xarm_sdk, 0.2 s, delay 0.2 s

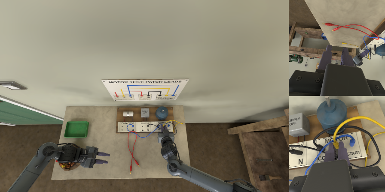R 346 -130 888, 72 1 -70, 1 -100 -1, 11. L 163 214 986, -13 -70 -70, 98 -20 1, 26. Base. Head 0 69. Camera 216 0 1806, 36 0 -93, 0 -100 0
right.set_servo_cartesian([345.9, -129.5, 887.8, -179.2, -45.9, -0.3])
right.set_gripper_position(96)
left.set_servo_cartesian([162.7, 213.6, 985.9, 179.3, 45.4, 78.0])
left.set_gripper_position(232)
base.move(0.0, 0.0, 0.0)
head.move(0.0, 68.7)

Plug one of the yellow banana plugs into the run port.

right.set_servo_cartesian([345.1, -130.6, 882.9, -179.6, -45.1, 0.0])
right.set_gripper_position(2)
left.set_servo_cartesian([162.3, 213.8, 986.1, 179.3, 45.4, 78.0])
base.move(0.0, -0.1, 0.0)
